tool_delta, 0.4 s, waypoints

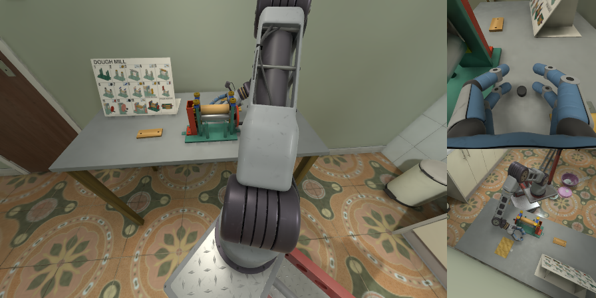R -49 427 682, -87 50 -7, -8 0 100, 39, tips 19 -27 147, 18 27 147, -18 27 146, -18 -27 147. Base. Head -51 47. Camera 480, 0 73 68, 100 0 0

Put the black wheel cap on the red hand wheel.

R486500508500500500489t500506500i500495500m500495500r500505500 B500500500 E501500
